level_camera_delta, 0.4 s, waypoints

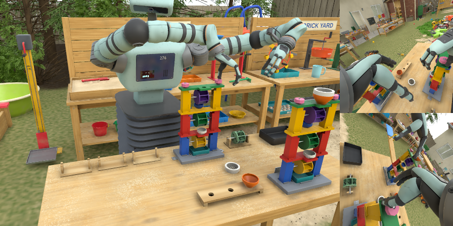R 237 264 1023, 0 100 0, 86 0 -51, 50, tips 16 4 104, 18 66 106, 3 67 105. L 373 212 1001, -49 87 10, 20 0 98, 81, tips 13 10 103, 18 -89 104, 3 -90 105. Base. Camera 594, 0 37 93, 100 -1 0

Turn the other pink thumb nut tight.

R488501478501482500488t498513500i500500500m500499500 L500501498500500500500 B500500500
